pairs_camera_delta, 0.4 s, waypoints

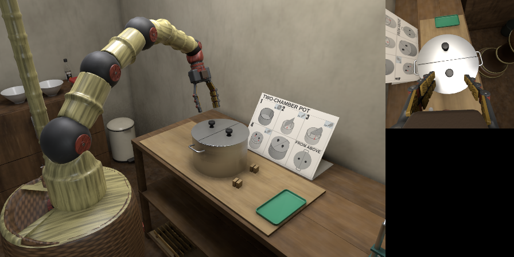R 71 -104 1447, 26 96 10, -84 27 -47, 80. Base. Camera 860, -3 -89 -46

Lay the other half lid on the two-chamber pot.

position x=-8 y=-52 z=-15 rotation rx=+0.0 ry=+0.0 rz=+0.1 | base forward=+0 left=+0 turn_left=+0.0
